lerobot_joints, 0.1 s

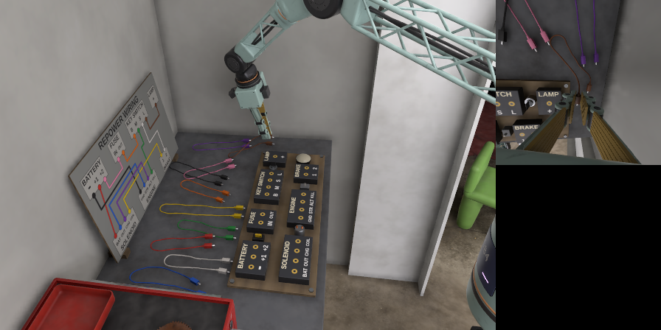R joints 38 73 60 -16 54 -22, 759 -658 93, -21 -12 -97, -7 -99 14, 13. Torso joints 332. Base. Camera 528 738 1027, 17 -77 -61, -98 -18 -6
{"j1.pos": 37.6, "j2.pos": 72.9, "j3.pos": 59.9, "j4.pos": -16.3, "j5.pos": 53.6, "j6.pos": -22.1, "grip.pos": 7, "t1.pos": 331.9, "forward.pos": 0.0, "left.pos": 0.0, "turn_left.pos": 0.0}

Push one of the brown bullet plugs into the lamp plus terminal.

{"j1.pos": 37.4, "j2.pos": 67.7, "j3.pos": 72.5, "j4.pos": -20.9, "j5.pos": 39.9, "j6.pos": -20.0, "grip.pos": 0, "t1.pos": 331.8, "forward.pos": 0.1, "left.pos": 0.0, "turn_left.pos": 0.0}
